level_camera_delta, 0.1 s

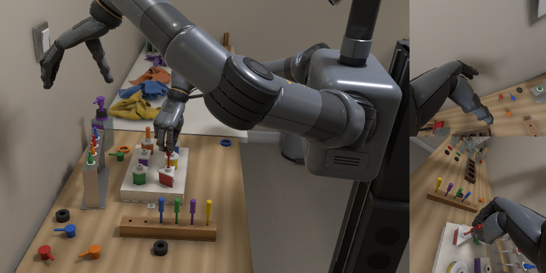R -68 586 1030, -4 100 1, -42 -1 -91, 6, tips 16 34 123, 24 54 124, 6 59 124, -13 42 57. L -247 302 805, 0 100 0, 98 0 20, 96, tips 17 13 122, 29 -106 123, 6 -107 125, -18 -107 121. Base. Camera 764, 3 47 88, 100 -6 0

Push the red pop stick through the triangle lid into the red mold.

R500523500500500500494t501513495i499494497m500493497r500499500 B500500500
